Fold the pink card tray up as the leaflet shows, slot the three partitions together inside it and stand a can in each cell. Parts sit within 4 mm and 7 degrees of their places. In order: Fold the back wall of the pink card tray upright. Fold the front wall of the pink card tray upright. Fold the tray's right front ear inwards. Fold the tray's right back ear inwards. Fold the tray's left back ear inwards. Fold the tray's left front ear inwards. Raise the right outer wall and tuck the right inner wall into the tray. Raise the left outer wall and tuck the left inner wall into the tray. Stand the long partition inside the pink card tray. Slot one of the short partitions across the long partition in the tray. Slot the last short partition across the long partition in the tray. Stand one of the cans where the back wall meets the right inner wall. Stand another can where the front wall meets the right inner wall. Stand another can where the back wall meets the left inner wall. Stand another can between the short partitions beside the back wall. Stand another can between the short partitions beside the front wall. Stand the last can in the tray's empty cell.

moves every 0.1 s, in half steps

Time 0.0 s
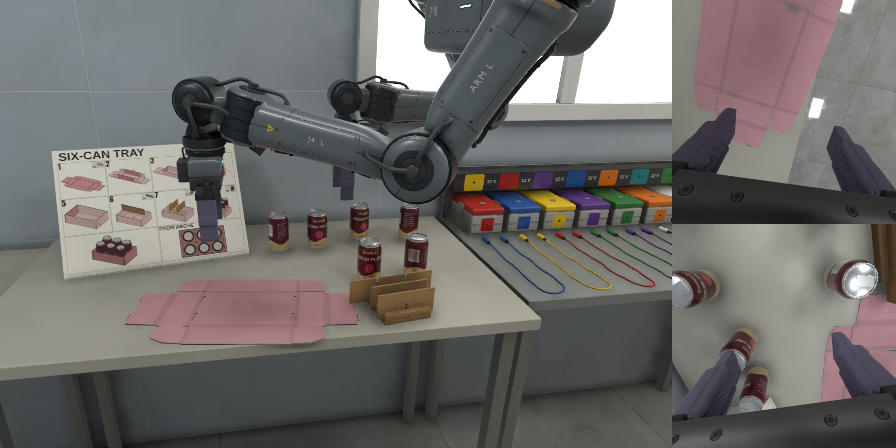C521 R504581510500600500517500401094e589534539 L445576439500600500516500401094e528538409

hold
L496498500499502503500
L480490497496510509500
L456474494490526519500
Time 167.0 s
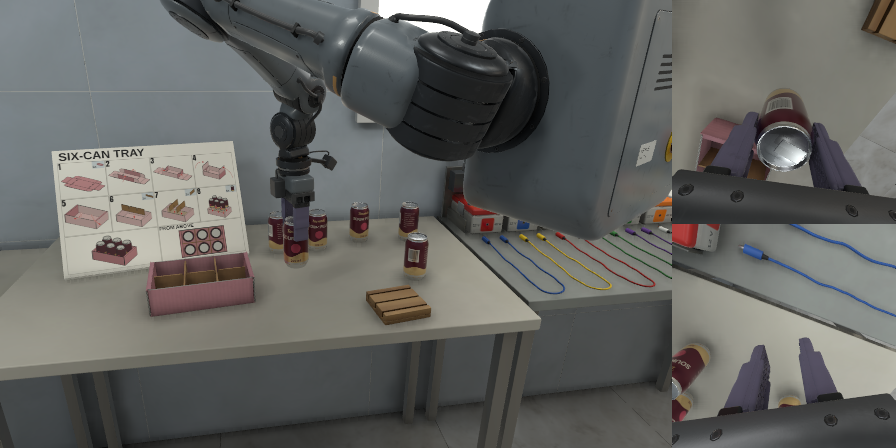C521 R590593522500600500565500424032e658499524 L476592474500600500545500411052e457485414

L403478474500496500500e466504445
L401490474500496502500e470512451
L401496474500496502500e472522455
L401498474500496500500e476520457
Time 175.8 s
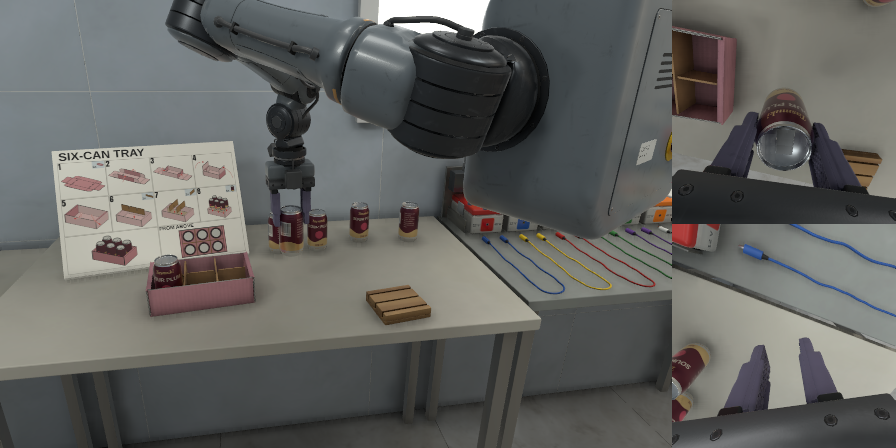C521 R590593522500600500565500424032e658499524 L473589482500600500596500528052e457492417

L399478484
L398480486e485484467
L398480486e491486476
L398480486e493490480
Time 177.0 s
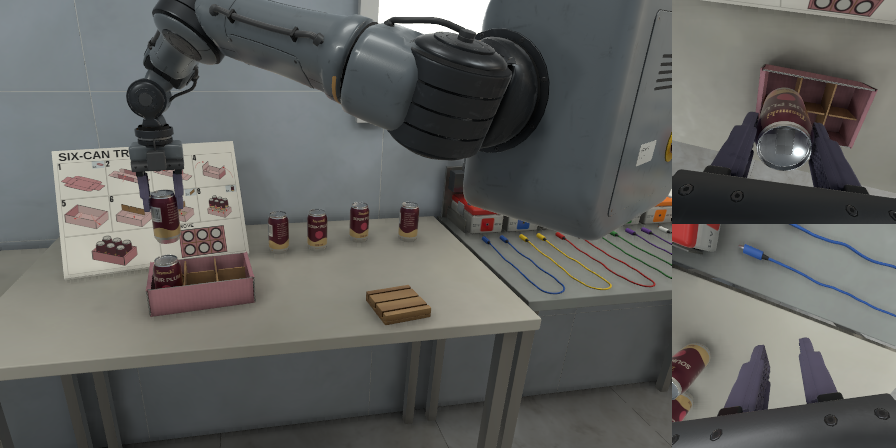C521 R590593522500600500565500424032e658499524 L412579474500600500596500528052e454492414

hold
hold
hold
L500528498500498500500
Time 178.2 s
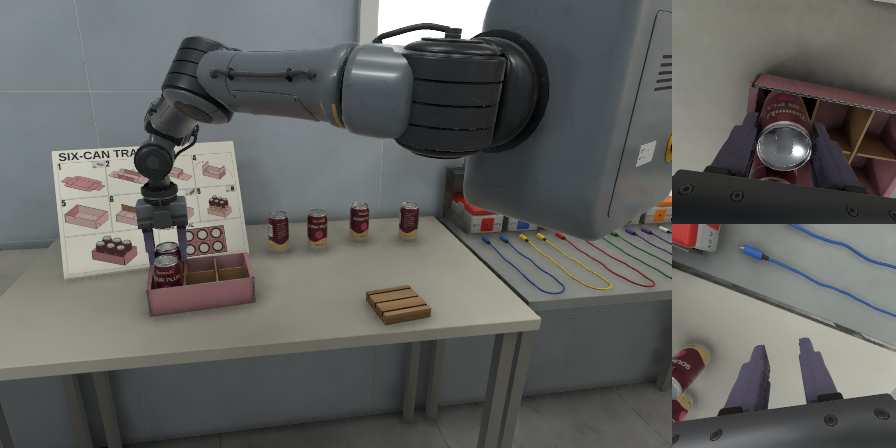C521 R590593522500600500565500424032e658499524 L411608473500600500596500529052e453512416

L500508500
hold
hold
hold
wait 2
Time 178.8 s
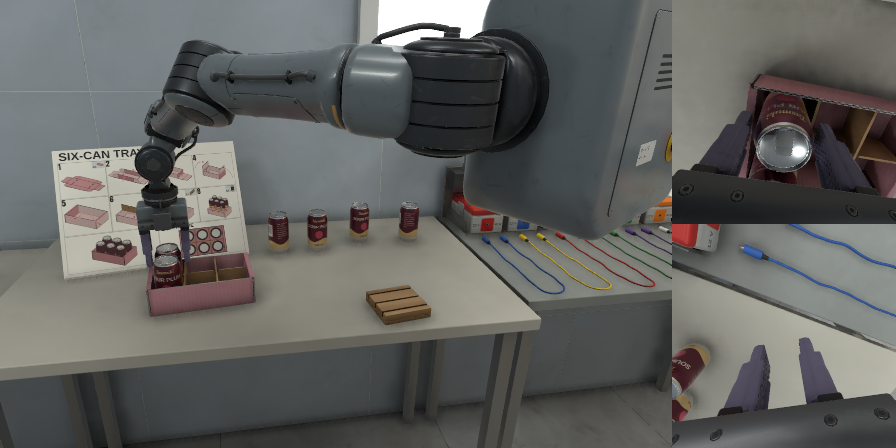C521 R590593522500600500565500424032e658499524 L411609473500600500596500529064e454513417

hold
L500476498
L500450498
L498430500
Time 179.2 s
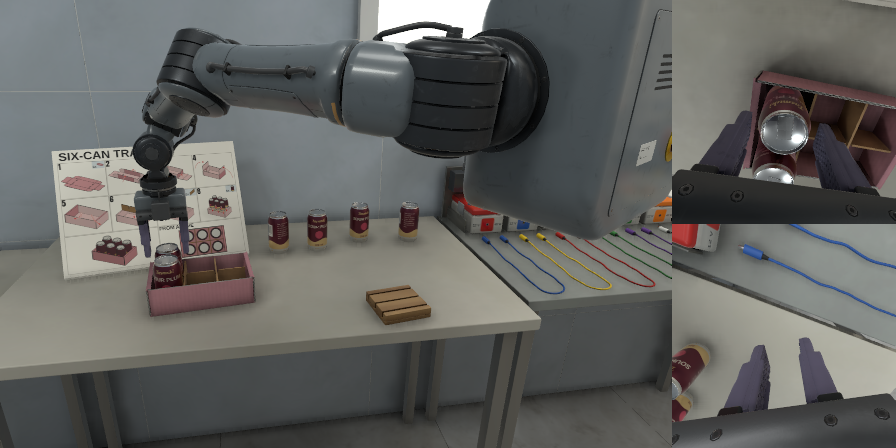C521 R590593522500600500565500424032e658499524 L411601472500600500596500529064e453510415

L500422502
L500430502
L500450500
L502476498
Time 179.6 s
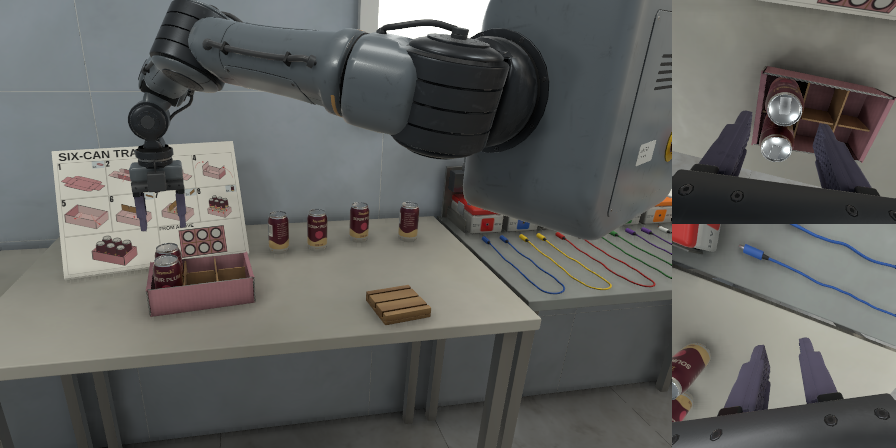C521 R590593522500600500565500424032e658499524 L411588473500600500596500529064e452501413

L502492500
L500500500
hold
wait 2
B500497500
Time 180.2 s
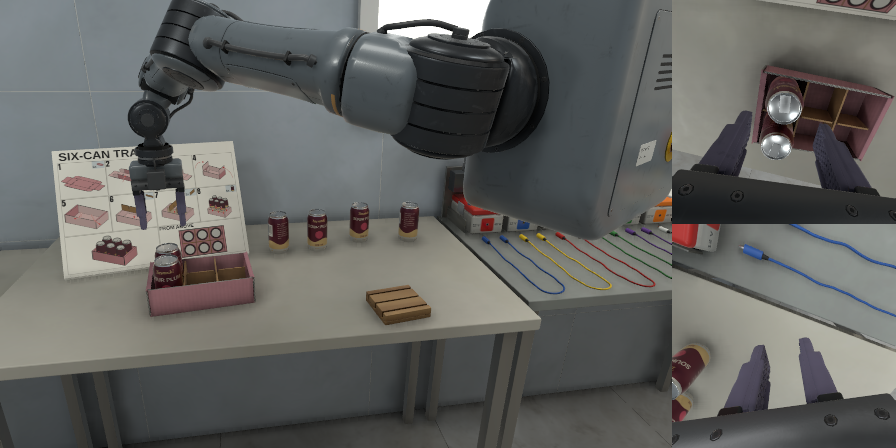C521 R590593522500600500565500424032e658499524 L411588472500600500596500529064e452501413

B502488500
B504476500
B506464500
B507453500
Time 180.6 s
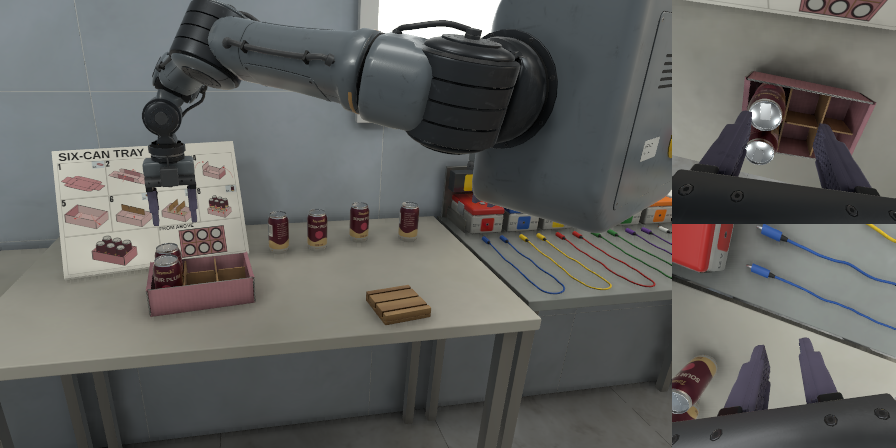C521 R596593529500600500565500424032e664499531 L417588480500600500596500529064e459501421

B508445500
B509441500
B509439500
B509440500
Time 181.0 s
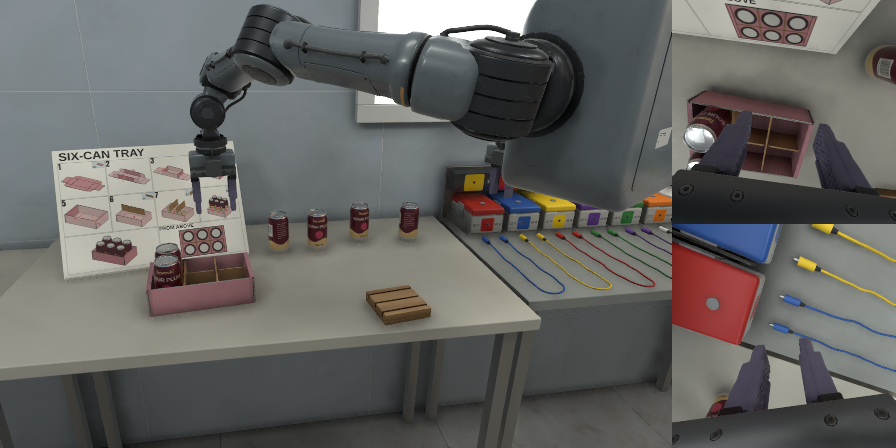C521 R613593549500600500565500424032e682499551 L434588499500600500596500529064e476501440

B509443500
B508449500
B506458500
B505468500
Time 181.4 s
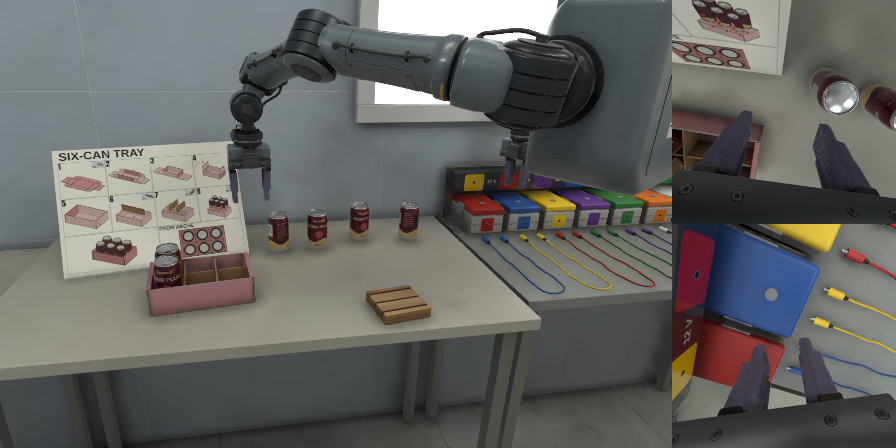C521 R629593567500600500565500424032e697499568 L450588517500600500596500529064e491501458

B503480500
hold
hold
hold
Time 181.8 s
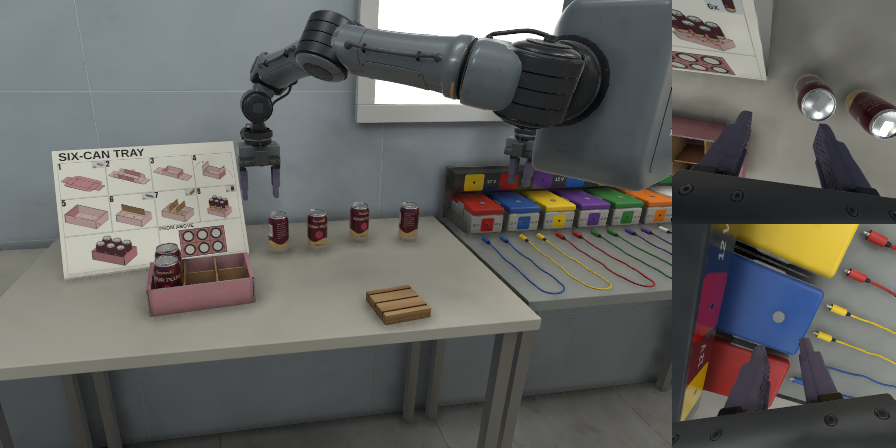C521 R632593570500600500565500424032e701499572 L453588520500600500596500529064e495501461

hold
hold
hold
hold
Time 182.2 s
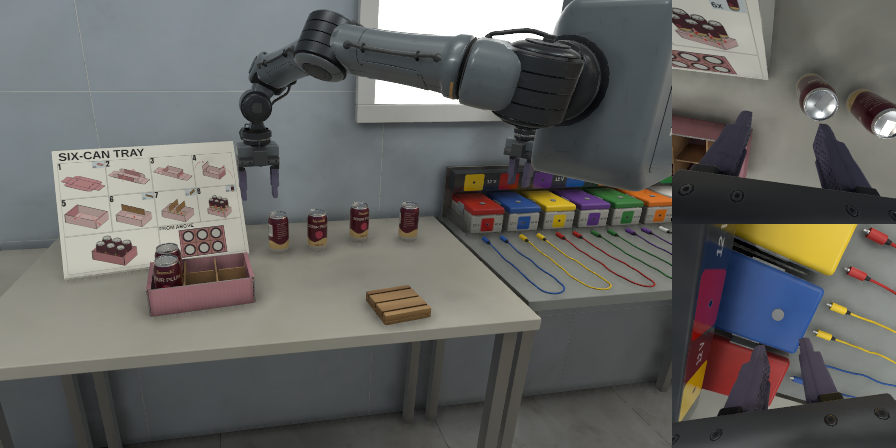C521 R632593570500600500565500424032e700499572 L453588520500600500596500529064e494501461

L521514515500500500514
L543528528
L549532530
L539526525
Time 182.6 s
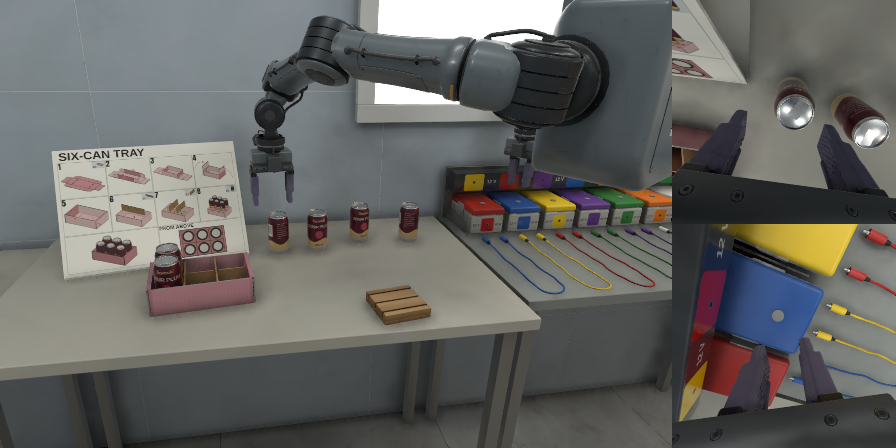C521 R632593570500600500565500424032e700499572 L462593526500600500596500529078e495503463

L523516515
hold
hold
hold
hold
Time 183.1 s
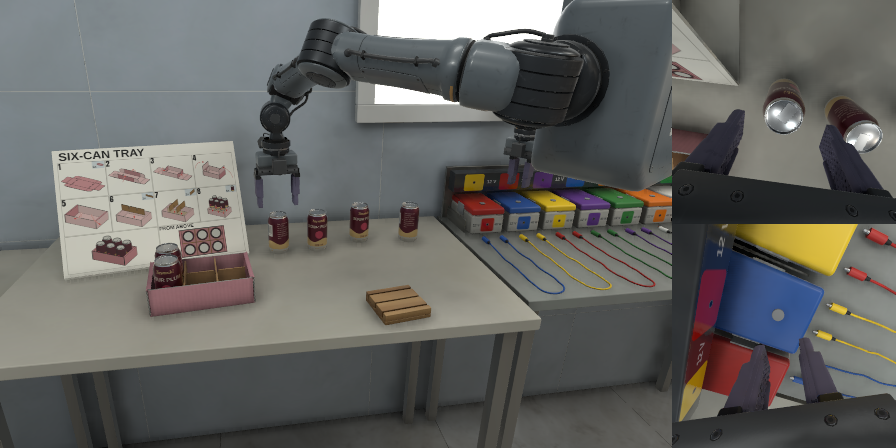C521 R632593570500600500565500424032e700499572 L463595527500600500596500529078e496504464

hold
L500526500
L498550502
L500558500
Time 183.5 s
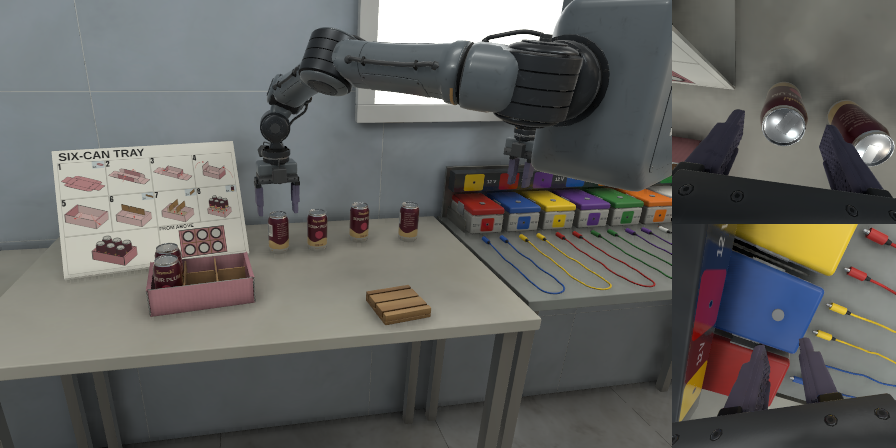C521 R632593570500600500565500424032e700499572 L463600527500600500596500529078e496507465

L500550500
L498536498
L500522500500500500466
L500512502
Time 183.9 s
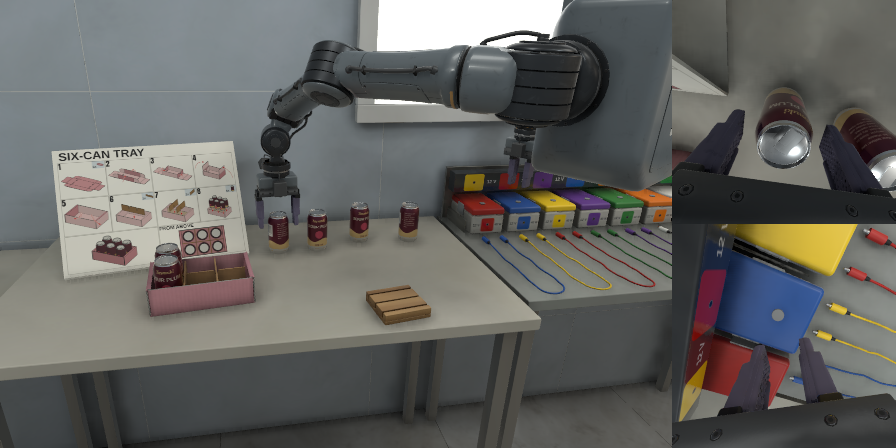C521 R632593570500600500565500424032e700499572 L463609527500600500596500529078e497512466

hold
hold
hold
hold
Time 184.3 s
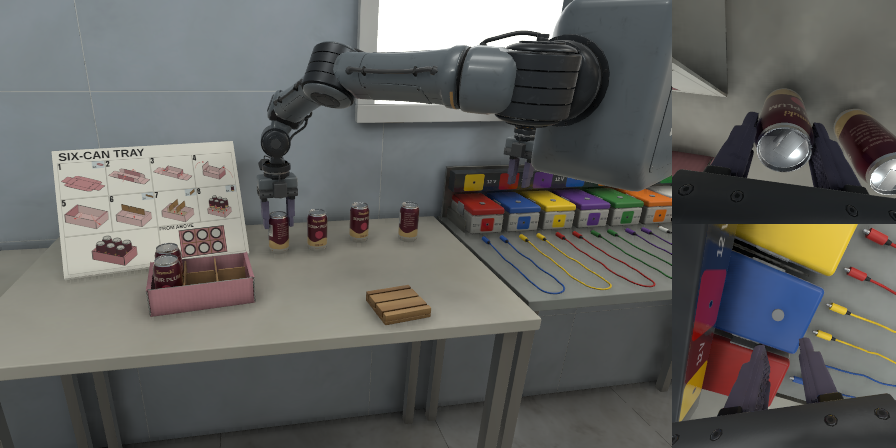C521 R632593570500600500565500424032e700499572 L463609527500600500596500529052e497513467

L500500500
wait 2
L497476486500504500490
L491452470500508500500
L482436449500512500500
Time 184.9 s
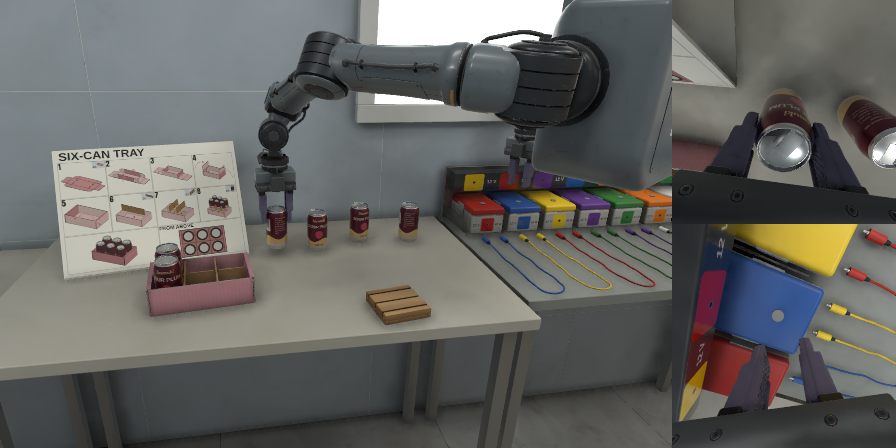C521 R632593570500600500565500424032e701499572 L462603523500600500597500525052e494509462

L478434433500516500500
L477440421500520500500
L475450413500522500500
L473470409500524500500
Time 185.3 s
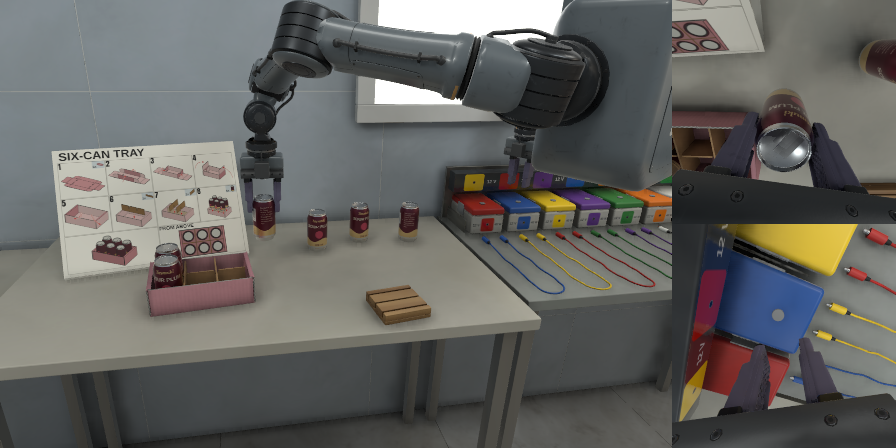C521 R632593570500600500565500424032e701499572 L457591507499600500599500512052e487498443

L472488403500524498500
L474496401500524498500
L472498403500524500500e493486418
L472498403498524500500e497492424
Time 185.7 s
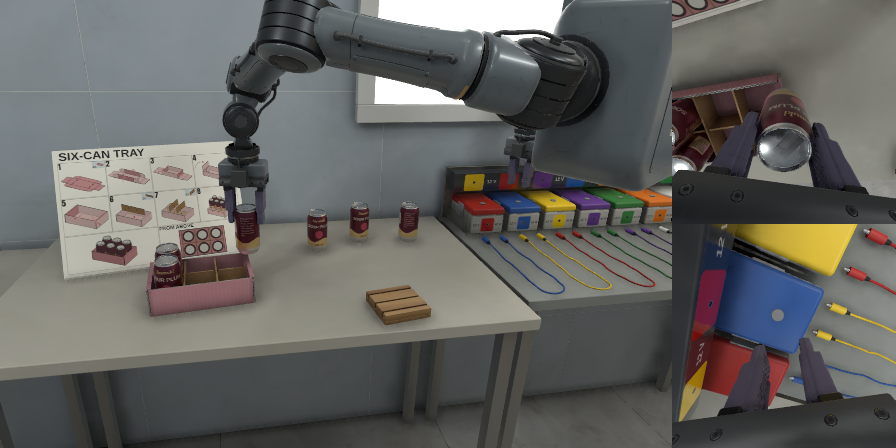C521 R632593570500600500565500424032e701499572 L450590483500600500600500491052e484495424

L473498407498524500500e499500428
L477498423500520500500e502500438
L482498441500516500500e504498454
L491498470
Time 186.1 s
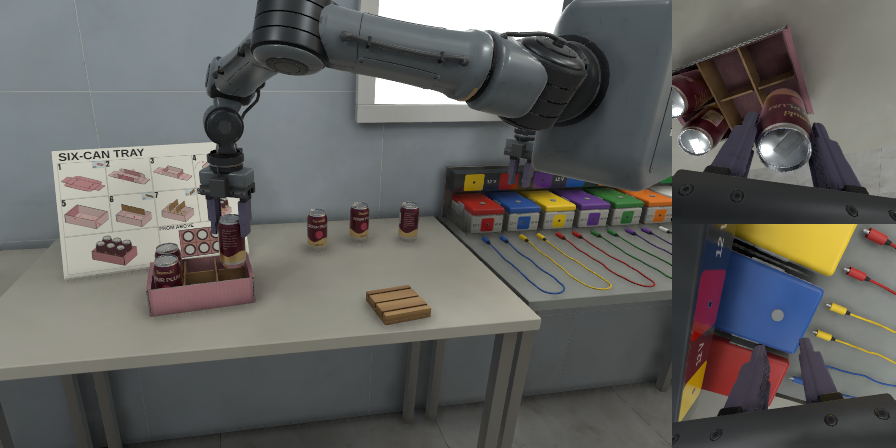C521 R632593570500600500565500424032e700499572 L446590467500600500597500477052e484495410

hold
hold
hold
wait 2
L498498500
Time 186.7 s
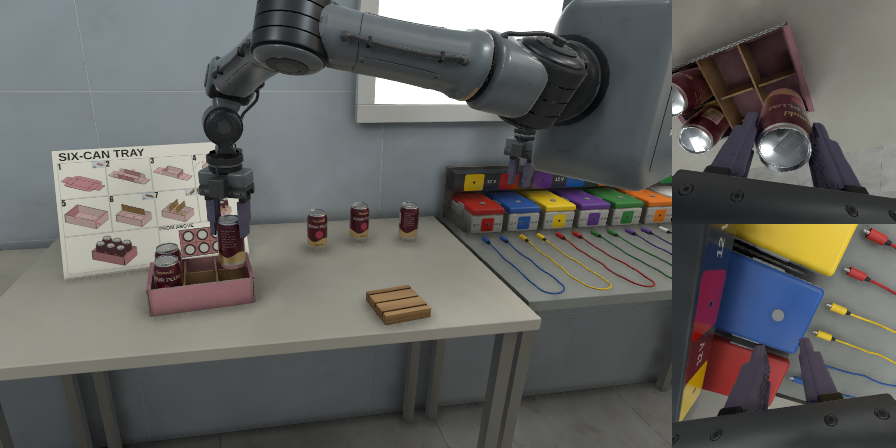C521 R632593570500600500565500424032e700499572 L446590467500600500597500477052e484495409

hold
L498498500
L498498500
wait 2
L500526500e496522502
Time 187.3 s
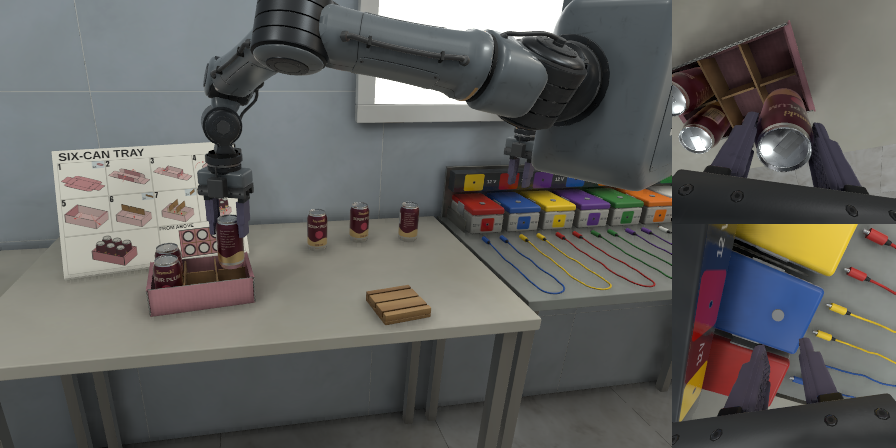C521 R632593570500600500565500424032e700499572 L446590467500600500597500477052e484495409

L500554500e494536504
L502568498e494540506
L500564500e496536506
L500552500e496530504
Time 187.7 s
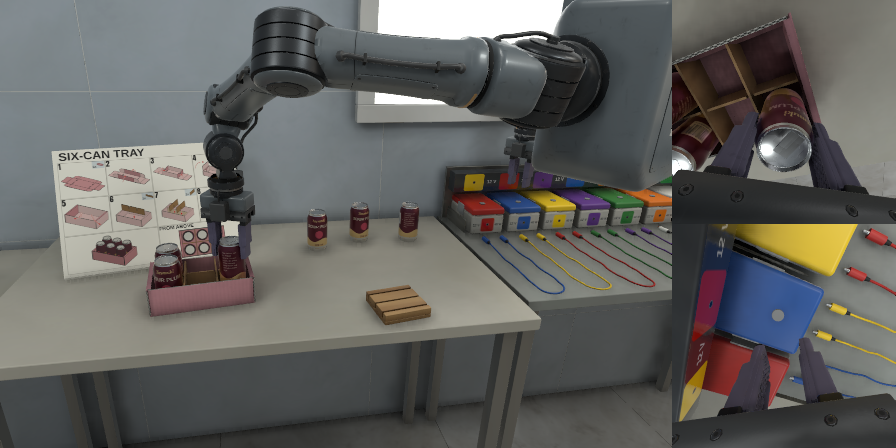C521 R632593570500600500565500424032e701499572 L446603467500600500597500477052e483504411

L498538500500500500512
L498522502
L500508500
hold
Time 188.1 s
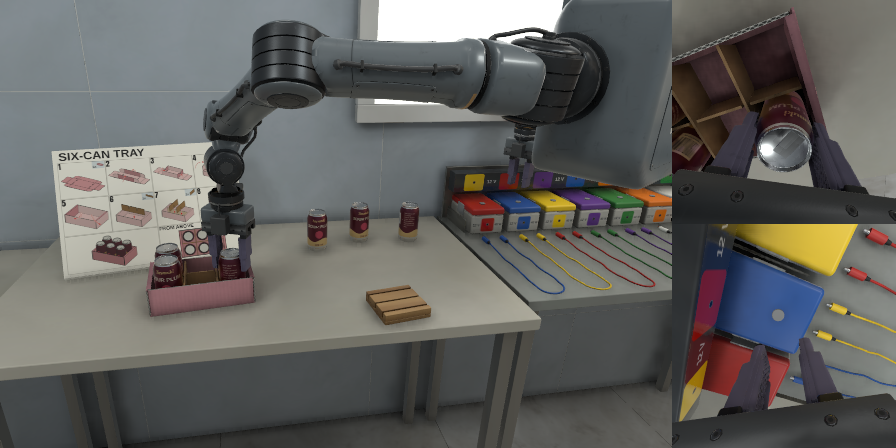C521 R632593570500600500565500424032e700498572 L446609467500600500597500477052e482507412

hold
hold
hold
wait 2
L500470500
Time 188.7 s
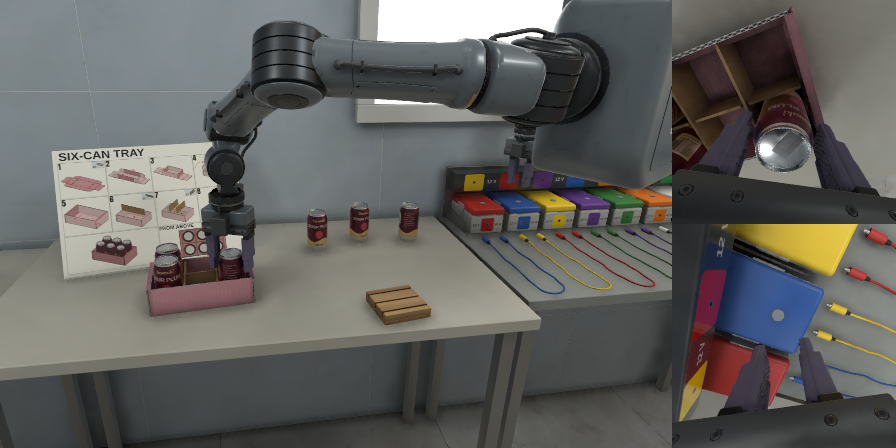C521 R632593570500600500565500424032e700498572 L446609467500600500597500477064e482507412

L504444506500500500514
L519440533
L538454559
L551474580
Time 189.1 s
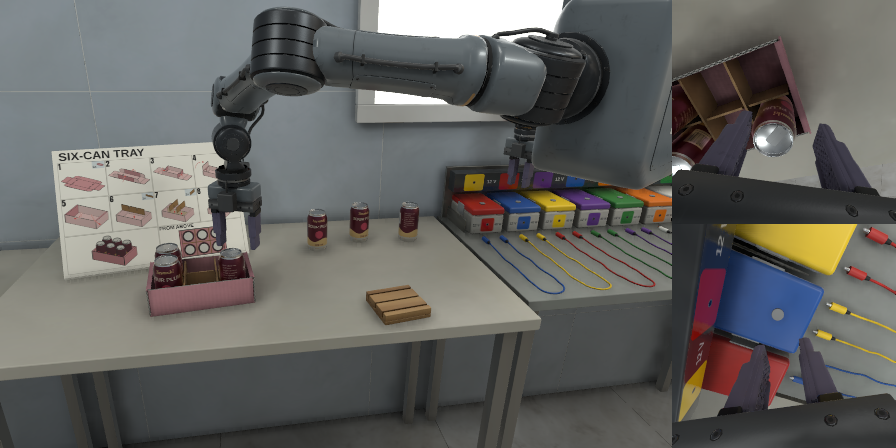C521 R632593570500600500565500424032e700498572 L450597474500600500597500477064e483502413

L557490588
L559498592e503492570
L561498592e507492574
L559496592
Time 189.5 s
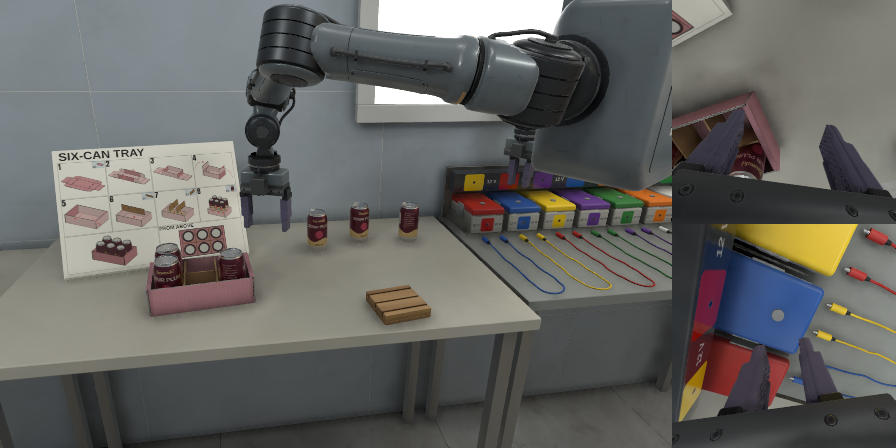C521 R632593570500600500565500424032e700499572 L463596494500600500597500477078e483501428

L559498592
L559498592
L559498592
L559498590
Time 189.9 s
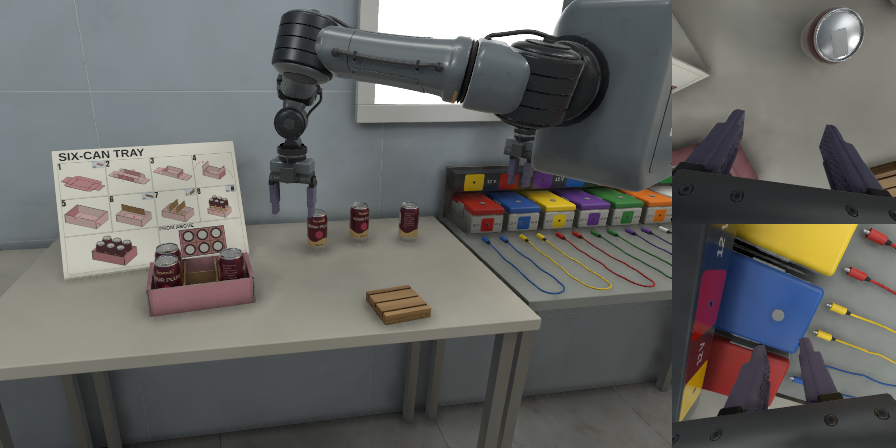C521 R632593570500600500565500424032e700499572 L476595514500600500597500477078e487501446

L557498586
L547496574
L536498555
L519498531
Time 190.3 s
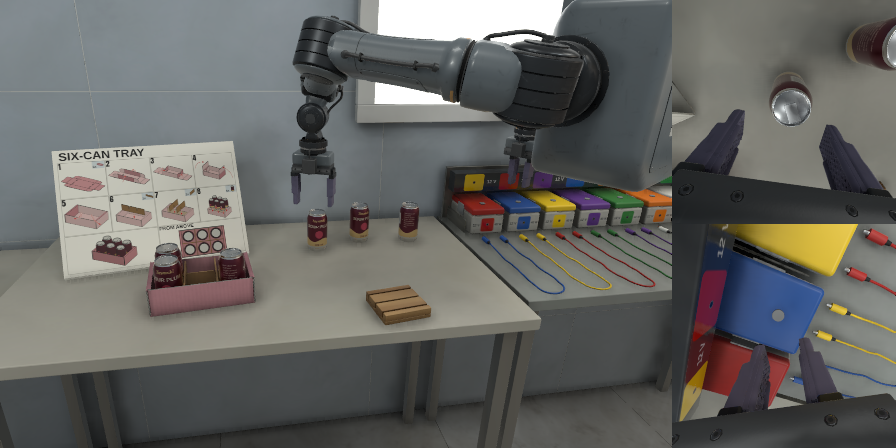C521 R632593570500600500565500424032e700499572 L487595531500600500597500477078e494503461

L506500508
hold
hold
L502524502
